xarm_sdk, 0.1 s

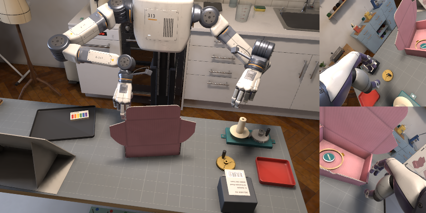R 469 -105 989, 1 0 -100, 100 1 1, 50, tips 15 14 124, 24 79 126, 7 79 125, -10 40 66, -22 39 59. L 501 361 1131, 8 -4 -100, -90 42 -9, 35, tips 16 -22 124, 24 -72 125, 7 -72 125, -10 -40 66, -22 -39 59. Base. Camera 1390 142 1802, -77 -8 -63, -13 99 2
right.set_servo_cartesian([469.4, -105.1, 989.2, 179.7, 0.0, 90.7])
right.set_gripper_position(440)
right.move_thumb(15.3, 14.2, 124.1)
right.move_index(23.9, 78.8, 125.6)
right.move_middle(6.5, 79.1, 125.1)
right.move_ring(-9.9, 40.0, 65.9)
right.move_little(-21.8, 39.1, 59.2)
left.set_servo_cartesian([501.3, 361.4, 1131.4, -174.9, -0.4, -114.9])
left.set_gripper_position(307)
left.move_thumb(15.5, -22.3, 123.9)
left.move_index(24.0, -71.6, 125.0)
left.move_middle(6.9, -72.2, 124.8)
left.move_ring(-10.1, -40.0, 65.9)
left.move_little(-21.8, -39.1, 59.2)
base.move(0.0, 0.0, 0.0)

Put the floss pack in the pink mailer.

right.set_servo_cartesian([454.3, -161.3, 988.2, 180.1, -0.3, 94.7])
right.set_gripper_position(439)
right.move_thumb(15.1, 13.4, 124.2)
right.move_index(23.9, 78.6, 125.6)
right.move_ring(-10.0, 40.2, 65.5)
right.move_little(-21.6, 39.0, 59.2)
left.set_servo_cartesian([501.1, 360.8, 1131.7, -175.0, -0.3, -114.9])
left.set_gripper_position(306)
left.move_thumb(15.7, -21.9, 124.0)
left.move_index(23.8, -71.2, 125.0)
left.move_middle(7.2, -72.0, 124.8)
left.move_ring(-10.2, -40.4, 65.3)
left.move_little(-21.0, -38.9, 58.4)
base.move(0.0, -0.1, 0.0)
